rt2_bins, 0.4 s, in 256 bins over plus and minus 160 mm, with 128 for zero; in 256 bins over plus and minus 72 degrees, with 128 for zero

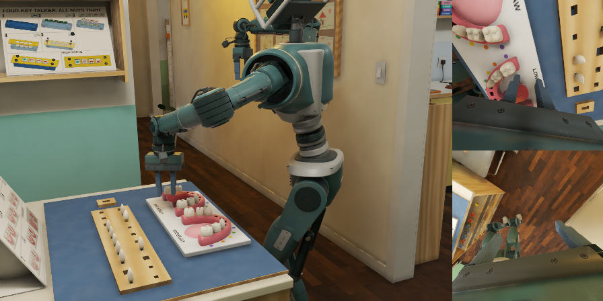R 335 -345 1165, 0 0 -100, 0 -100 0, 110. L 344 366 881, 0 -1 -100, 97 24 0, 32. Base. Camera -327 1579 1371, 35 -90 -26, -93 -36 -2

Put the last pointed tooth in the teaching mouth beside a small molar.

0 128 128 128 128 128 128 0 186 179 126 127 128 167 182 128 128 128
